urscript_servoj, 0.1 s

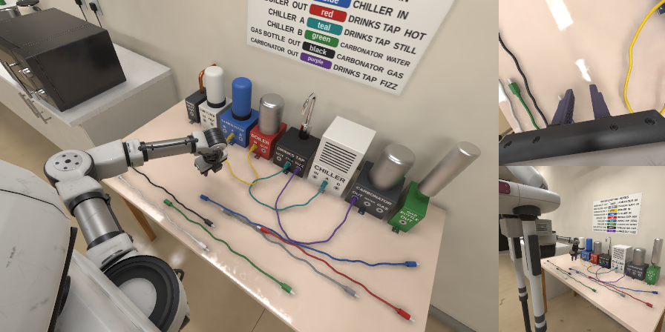R joints -82 98 99 111 -77 -82 -107, 676 277 97, 9 29 -95, 97 -24 2, 28. Torso joints 672. Base. Camera 267 -168 829, 54 35 -76, 57 -82 3
servoj([-1.4234, 1.7119, 1.7284, 1.9325, -1.3425, -1.4376, -1.8728])
rq_move(190)
set_torso([0.672])
set_base([0.000, 0.000, 0.0000])

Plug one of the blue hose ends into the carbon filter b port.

servoj([-1.4736, 1.6917, 1.7390, 2.0356, -1.3588, -1.5014, -2.1316])
set_torso([0.670])
set_base([0.000, 0.000, -0.0006])
